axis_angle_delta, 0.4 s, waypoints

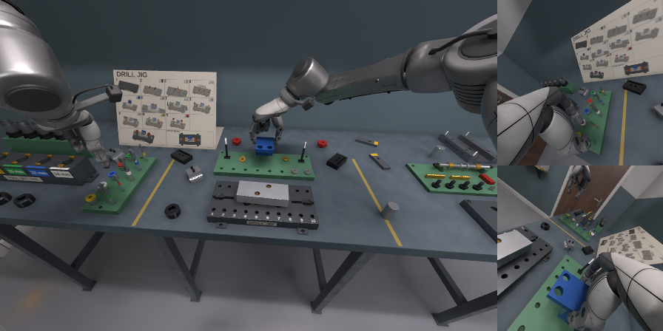R 691 2 110, 1 0 -100, 0 100 0, 36, tips 13 14 134, 15 84 135, 7 48 68, -11 46 60. L 462 380 191, 0 0 -100, -71 -70 0, 15, tips 15 -28 134, 16 -73 135, 7 -47 80, -11 -43 71. Base. Head 5 40. Camera 141 10 464, 76 6 -65, 9 -100 0

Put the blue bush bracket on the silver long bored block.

right position: -10.0 0.1 2.0; rotation: -0.26 0.93 0.25 0.9; gripper: 2.1; thumb: 0.2 2.9 -0.5; index: 0.4 -2.9 -0.7; middle: 0.0 0.0 0.0; ring: 0.0 -0.1 0.1
left position: 0.0 -0.1 0.1; thumb: 0.0 0.0 0.0; index: 0.0 0.1 0.0; middle: 0.0 0.1 0.0; ring: 0.0 0.0 0.0
base: 0.0 0.0 0.0
